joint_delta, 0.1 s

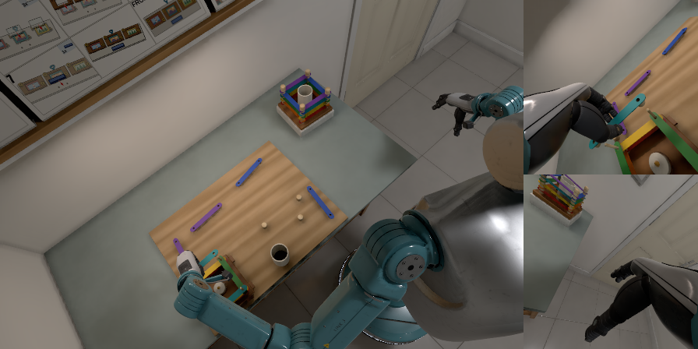R joints 13 17 -8 136 11 -103 18, 414 -227 169, 0 0 -100, 100 0 0, 96, tips 15 -12 123, 21 106 124, 4 106 125. L joints -33 42 67 92 69 -69 -23, 231 691 159, 4 2 -100, -93 -35 -4, 15, tips 16 -33 124, 21 -63 125, 4 -63 125. Torso joints 340. Base. Camera -4 452 1070, 45 -4 -89, -31 -94 -12

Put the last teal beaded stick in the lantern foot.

L501499497496503502491485t500496499i500501500m500501500
